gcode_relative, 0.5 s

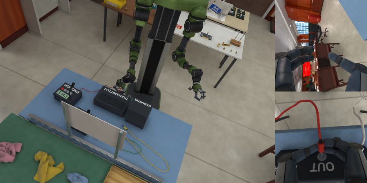R 447 -280 30, 18 -4 -98, 22 97 0, 9, tips 0 -14 128, 12 13 130, -12 12 130. L 530 432 287, 88 41 -26, -24 -11 -97, 32, tips 0 25 130, 12 -24 131, -12 -24 130. Base. Camera 1655 -169 1631, -62 3 -78, -15 98 16

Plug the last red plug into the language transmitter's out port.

T1 G91 G1 X13.8 Y-3.9 Z0.5 A0.0 B0.0 C0.0 S0.0
